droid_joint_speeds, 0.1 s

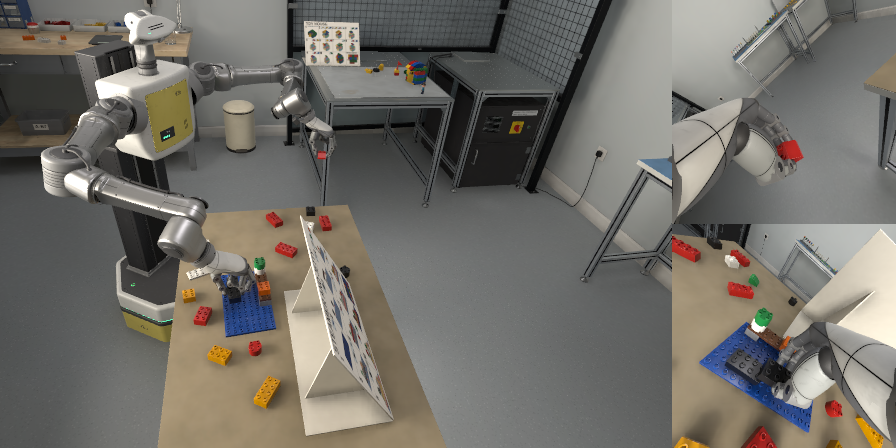R joints 68 79 -73 76 120 -51 -38, 697 -510 60, -1 1 -100, 77 64 0, 25, tips 15 30 134, 26 71 135, 6 71 135, -11 46 60. L joints 68 67 -69 127 48 -90 99, 625 253 98, 0 0 -100, -92 -39 0, 25, tips 15 -29 133, 26 -70 135, 7 -70 135, -11 -47 60. Torso joints 602. Base. Camera 1192 -1178 884, -26 76 -59, 93 37 7

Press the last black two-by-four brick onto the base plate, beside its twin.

[-0.10, -0.10, 0.03, -0.16, -0.01, 0.07, -0.04, 0.90, 0.000, 0.000, 0.000, 0.000, 0.000, 0.000, 0.000, 0.000, 0.000, 0.000, 0.000, 0.000, 0.00, 0.00, 0.00, 0.01, 0.00, 0.00, 0.00, 0.90, 0.000, 0.000, 0.000, 0.000, 0.000, 0.000, 0.000, 0.000, 0.000, 0.000, 0.000, 0.000, 0.000, 0.000, 0.000, 0.00]
